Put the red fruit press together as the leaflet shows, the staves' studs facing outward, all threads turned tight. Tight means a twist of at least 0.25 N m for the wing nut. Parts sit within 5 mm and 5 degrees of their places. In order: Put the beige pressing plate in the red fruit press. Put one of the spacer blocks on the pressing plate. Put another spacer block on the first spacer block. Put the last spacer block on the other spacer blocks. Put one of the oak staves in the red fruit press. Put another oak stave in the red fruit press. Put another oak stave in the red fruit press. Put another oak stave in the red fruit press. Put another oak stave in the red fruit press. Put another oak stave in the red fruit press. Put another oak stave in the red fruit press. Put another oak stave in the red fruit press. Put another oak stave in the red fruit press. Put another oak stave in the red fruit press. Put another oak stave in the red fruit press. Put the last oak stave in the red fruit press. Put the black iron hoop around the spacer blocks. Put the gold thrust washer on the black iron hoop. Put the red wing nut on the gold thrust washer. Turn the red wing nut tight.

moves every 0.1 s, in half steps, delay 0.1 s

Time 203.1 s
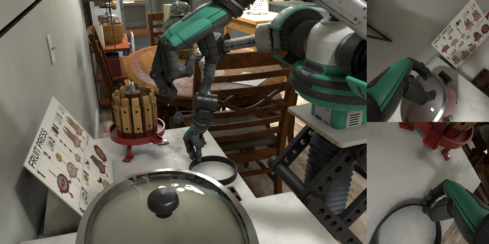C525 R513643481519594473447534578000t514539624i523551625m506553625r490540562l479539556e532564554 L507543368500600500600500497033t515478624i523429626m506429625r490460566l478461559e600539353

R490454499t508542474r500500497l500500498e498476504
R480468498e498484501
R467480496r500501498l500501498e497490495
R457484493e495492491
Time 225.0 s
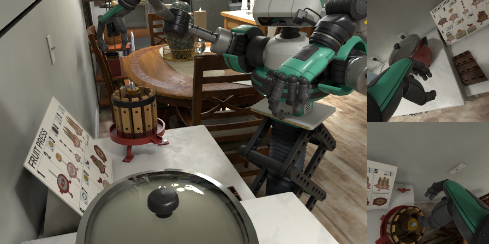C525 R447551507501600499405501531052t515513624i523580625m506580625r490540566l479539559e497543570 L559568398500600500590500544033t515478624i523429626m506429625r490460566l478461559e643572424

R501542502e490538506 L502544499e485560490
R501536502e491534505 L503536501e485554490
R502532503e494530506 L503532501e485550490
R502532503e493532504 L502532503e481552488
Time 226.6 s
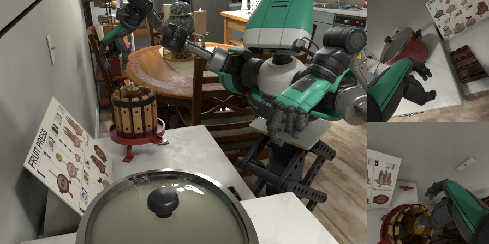C525 R446566507500600497404501529048t515516624i523579625m506579625r490540566l479539559e494557573 L560582399500600500590500544033t515478624i523429626m506429625r490460566l478461559e636595419

R415584494484472505500t500501500i501500500m500499500r500500501l500499500e477550539
R409596495482468506500i500499500m500499500r500500501l500500501e474564539
R413598498482468506500l500500501
R417604500482468506500
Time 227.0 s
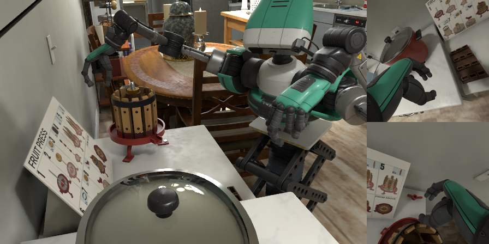C525 R429582505498599488400500509045t515518624i524578625m506577625r490540566l479539559e490566581 L560582399500600500590500544033t515477624i523429626m506429625r490460566l478461559e636595419

R422604502480466505500
R429610505480466502500
R437616507480468502500e493554520
R446618506480470502500
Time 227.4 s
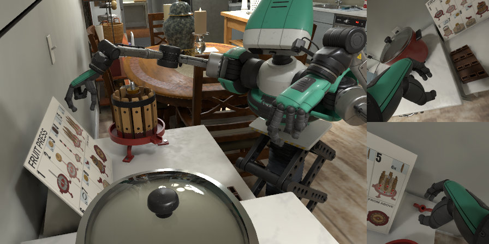C525 R412605505501597475401497485045t515517624i523577625m506577625r490540566l479539560e487579586 L560582399500600500590500544033t515477624i523429626m506429625r490460566l478461559e636595419

R457612509482474501500
R470598508487478501500
R481566504491486501500
R492538502496494500500
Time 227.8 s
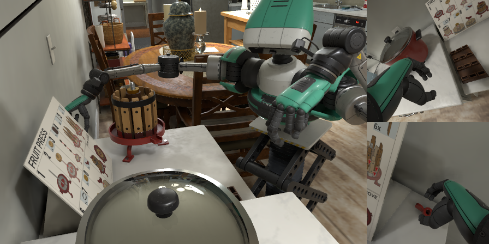C525 R402630506508593465407494464045t515517624i523577625m506577625r490540566l479539560e486592587 L560582399500600500590500544033t515478624i523429626m506429625r490460566l478461559e636595419

R498516501
hold
hold
hold
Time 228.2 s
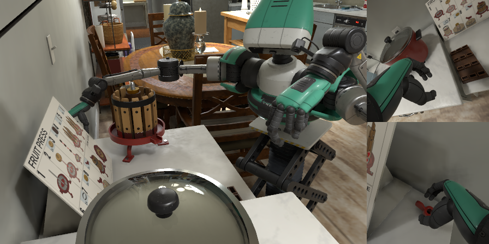C525 R402633506508593463407493463045t515517624i523577625m506577625r490540566l479539560e486593587 L560582399500600500590500544033t515477624i523429626m506429625r490460566l478461559e636595419

hold
R491510512498504501500
R481520523498506501500
R481534523
R488542512500502500500
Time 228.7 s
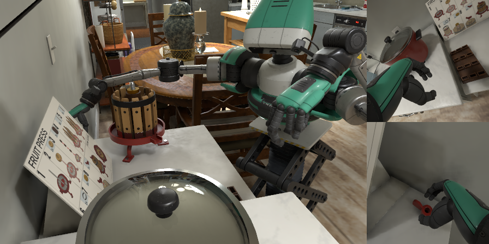C525 R400635509507593463406493466045t515517624i523577625m506577625r490540566l479539560e486594587 L560582399500600500590500544033t515478624i523429626m506429625r490460566l478461559e636595419

R494542506
R498530501500502500500t500503500i500497500m500497500
R501516502t500509500i500492500m500492500
Rt500512500i500488500m500488500
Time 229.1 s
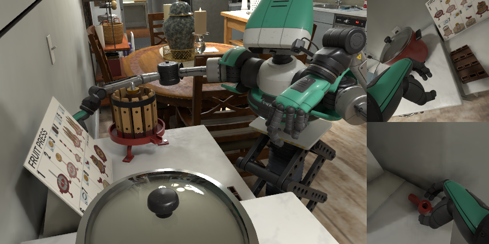C525 R398643510506593463406493467044t515517624i523576625m506577625r490540566l479539560e486597586 L560582399500600500590500544033t515478624i523429626m506429625r490460566l478461559e636595419

Rt500505500i500495500m500495500
Rt500503499m500500499r500500499l500500499
Rt501510497i499497498m500499498r500500498l501500497
Rt501516496i499494498m500495498r500500497
